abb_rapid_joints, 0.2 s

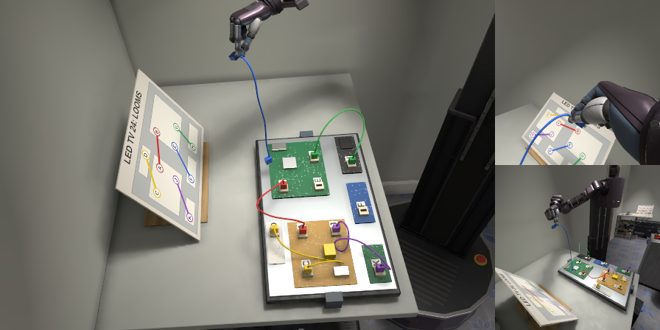R joints -40 52 59 108 58 -45 30, 369 -562 438, 52 3 -85, 69 -60 40, 0, tips 12 35 106, 14 46 106, 5 38 53, -9 36 47, -18 35 43. Torso joints 924. Base. Camera 1019 -71 1040, -50 -38 -78, -55 83 -6
MoveAbsJ [-40.4,52.3,59.2,107.6,58.1,-45.3,30.1], vmax, fine, tool0;
g_MoveTo 0.0;
Set_thumb [12.5,34.6,105.8];
Set_index [13.7,46.0,106.2];
Set_middle [5.5,37.8,52.5];
Set_ring [-8.8,35.6,47.3];
Set_little [-18.4,35.4,42.6];
Set_torso [924.4];
Set_base [0.0,0.0,0.0];

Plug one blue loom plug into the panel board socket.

MoveAbsJ [-42.3,49.1,62.6,112.8,62.9,-51.0,34.9], vmax, fine, tool0;
Set_thumb [14.4,57.8,96.7];
Set_index [17.7,22.5,95.7];
Set_middle [5.5,37.8,52.4];
Set_ring [-8.5,35.4,47.2];
Set_little [-17.9,34.7,43.3];
